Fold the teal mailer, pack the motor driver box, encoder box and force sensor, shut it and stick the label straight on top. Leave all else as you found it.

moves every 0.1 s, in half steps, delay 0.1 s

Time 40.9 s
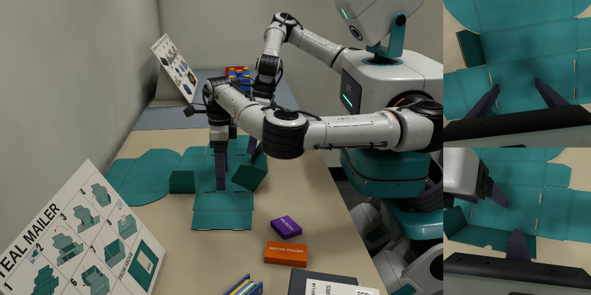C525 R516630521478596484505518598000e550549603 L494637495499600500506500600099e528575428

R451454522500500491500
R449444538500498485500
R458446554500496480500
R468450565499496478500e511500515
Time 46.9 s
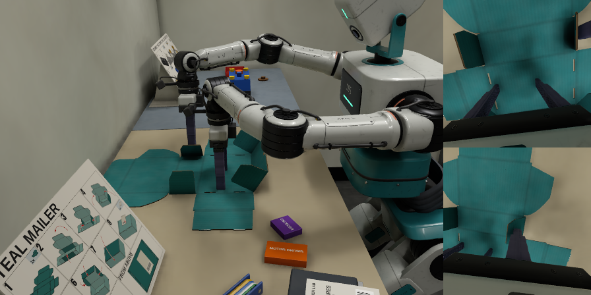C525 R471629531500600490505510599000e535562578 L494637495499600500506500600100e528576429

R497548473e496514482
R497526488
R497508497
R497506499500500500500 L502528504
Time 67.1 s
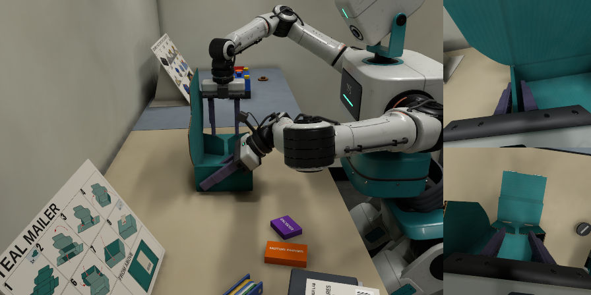C525 R497620536500600500600500496063e548542591 L481633482421561504505500600022e535572407

hold
L494518496
hold
L494518496497500508497
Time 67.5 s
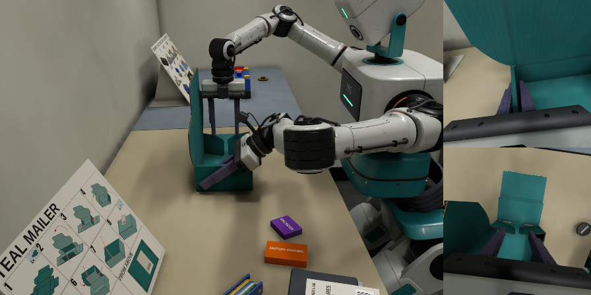C525 R497620536500600500600500496063e548542591 L481633481420560504504499600015e536573406

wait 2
L494518496499498507493
L496518495
L496518500497500508496
hold
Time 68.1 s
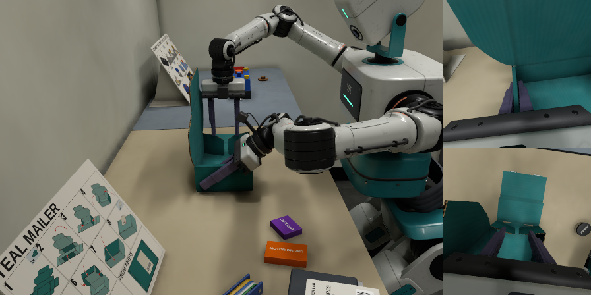C525 R497620536500600500600500496063e548542591 L481633481420560503503499600010e536573406

L496518500
hold
L496522500493502510500
L495526498487502510500
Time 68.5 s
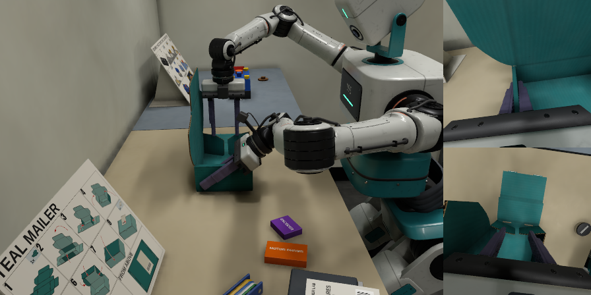C525 R497620536500600500600500496063e548542591 L481633481420560503503500600009e536573407

L495528498485500511500
L495528498483500510500
L495528498480498509500
L495528498478498510500
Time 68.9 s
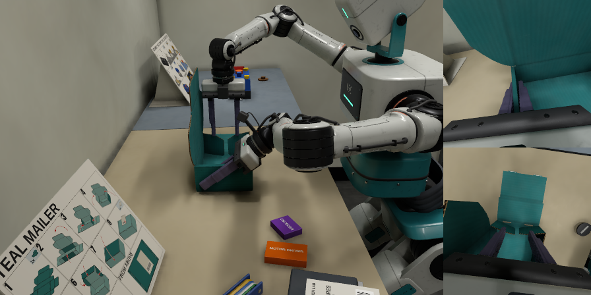C525 R497620536499600500600501496063e548542591 L481633481420560501505505600010e535572407

hold
hold
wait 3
L496526500493494508510
L496522500501494508500e491512515
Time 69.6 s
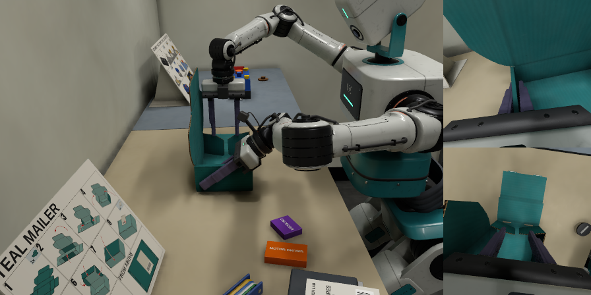C525 R497620536499600500600501496063e548542591 L481633481420560501506507600011e535572408

L496520502505496506500
L496518502505498506503
L496516500504498509500
hold
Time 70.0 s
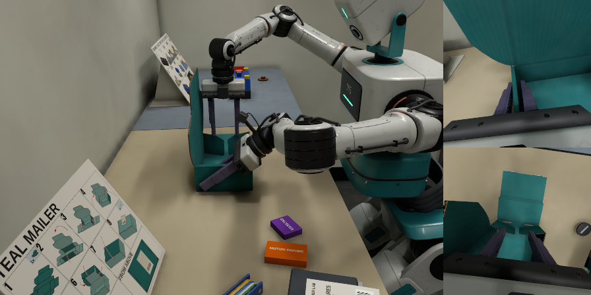C525 R497620536500600500600500496063e548542591 L481633481420560504505499600021e536572406

hold
L497518497497498508500
hold
hold
hold
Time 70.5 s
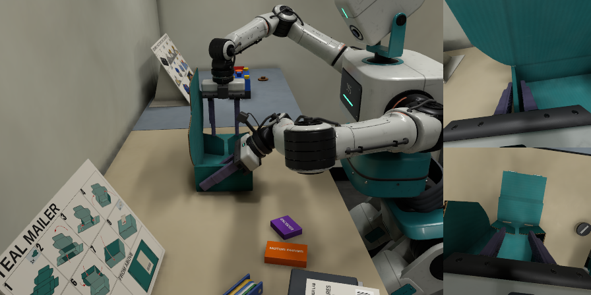C525 R497620536500600500600500496063e548542591 L481633481420560504504499600018e536573406

hold
hold
L497518497497498508495
hold
L496518500500500509497
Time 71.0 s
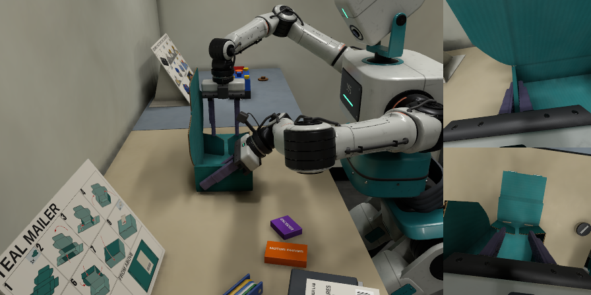C525 R497620536500600500600500496063e548542591 L481633481420560503504500600009e536573406

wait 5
L496520500497500508500
L496524500492500510500
L495526498485500511500
L495526498481500511500
L497528497478498510504
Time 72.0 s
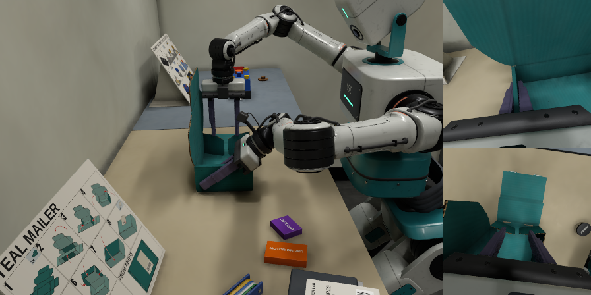C525 R497620536499600500600501496063e548542591 L481633481420560502505503600010e535572407

L497526497474496510500
L497526497474496510490
hold
hold
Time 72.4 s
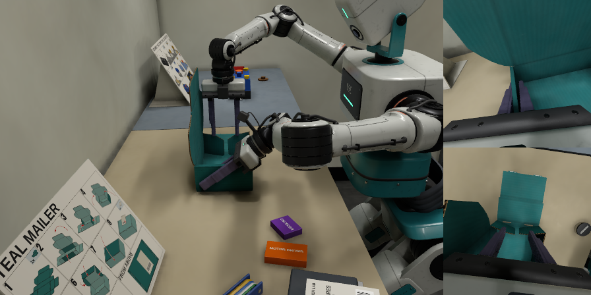C525 R497620536500600500600500496063e548542591 L481633480420559500508510599012e535572408

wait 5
L495528498484492509510
L496530500487492510508
L496532500489492509500
L496534500491492509500
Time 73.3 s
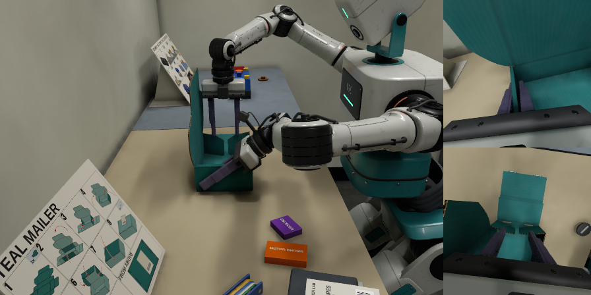C525 R497620536499600500600501496063e548542591 L481633480420559500507510599022e535572408

L496532500
hold
hold
hold
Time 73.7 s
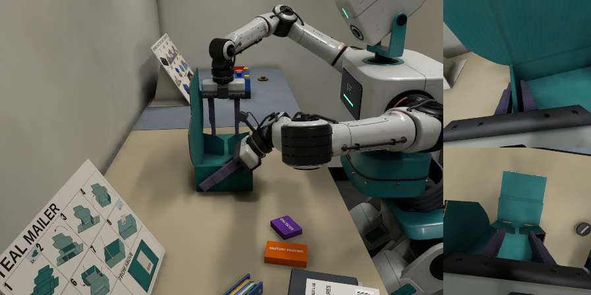C525 R497620536499600500600501496063e548542591 L481634480421561500508511599021e535572409

hold
L494528501493492514493
hold
hold
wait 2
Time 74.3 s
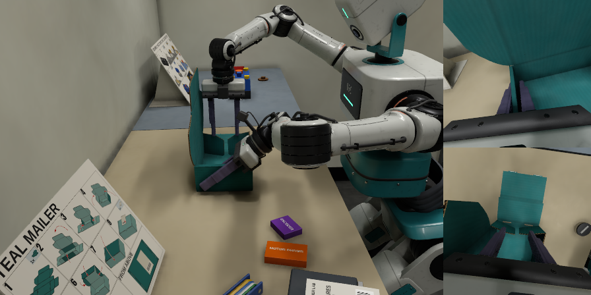C525 R497620536499600500600501496063e548542591 L481634480420561499507511599015e534572409

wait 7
L493530499492494512500
L495530498490494513500e483514536
hold
L495528498490494513500
L494528496489492514500
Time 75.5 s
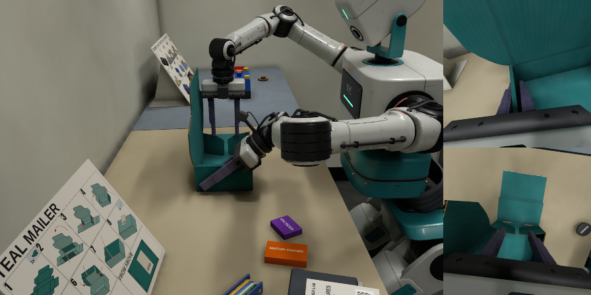C525 R497620536500600500600500496063e548542591 L481634480420561499508512599015e534571410

L494528496488492512500
L494528496488492512500
L494528496489492514497
L494528496489492514500
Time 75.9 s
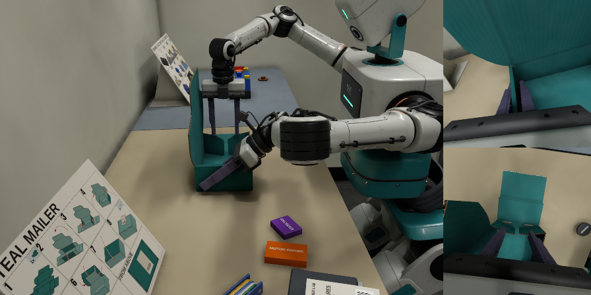C525 R497620536499600500600501496063e548542591 L481634480420561498508514599016e534570410

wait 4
R496504502
hold
hold
hold
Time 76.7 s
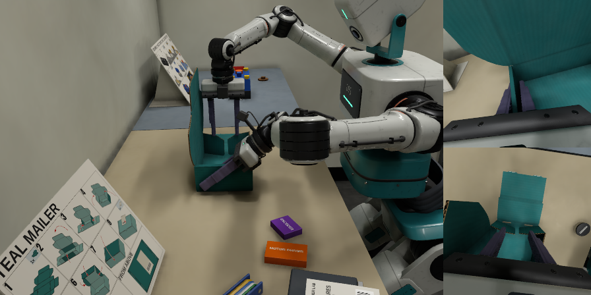C525 R498620537500600500600500496062e548542591 L481634480420560498508515599016e534570410

R498502501
hold
hold
R496504500
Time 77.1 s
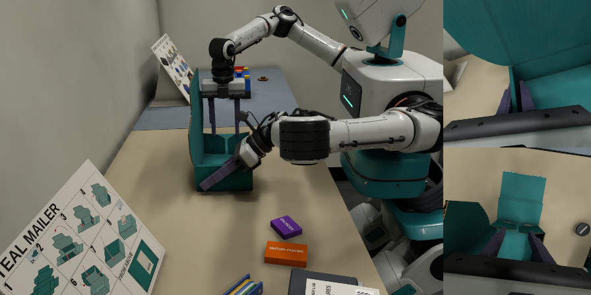C525 R498620537500600500600500496062e548542591 L481634480420560498508515599016e534570410

R496504500500500500504 L494528496490492513500
L494524496495492513500
L495518498500492511500
L495512498503492512500
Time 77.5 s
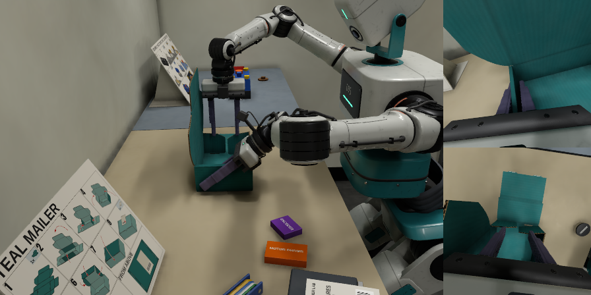C525 R498620537500600501600500496063e548542591 L481634480421561498508513599015e534570410

R498504501 L495508498503494512500
hold
hold
L495514498
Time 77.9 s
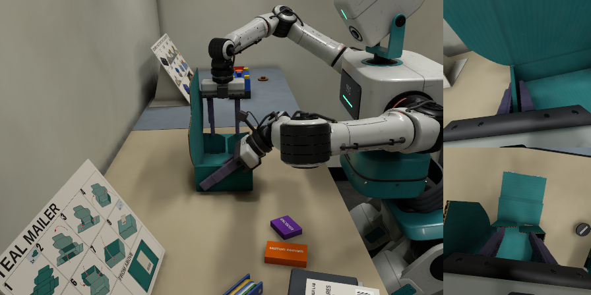C525 R497620537500600500600500496067e548542591 L481633480420561499506509599014e535571409

L495520498
L495526498494496511500
L495530498
hold
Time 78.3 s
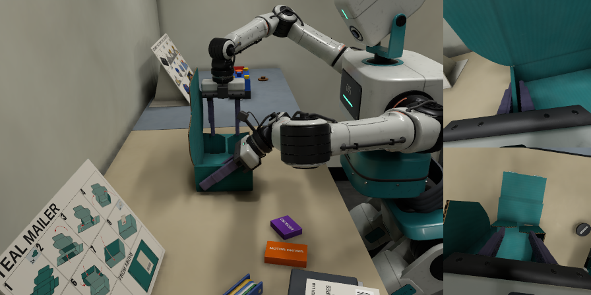C525 R497620537500600501600500496066e548542591 L481633480420560499506509599014e534572409

L497530497493496510500
hold
hold
L495530498
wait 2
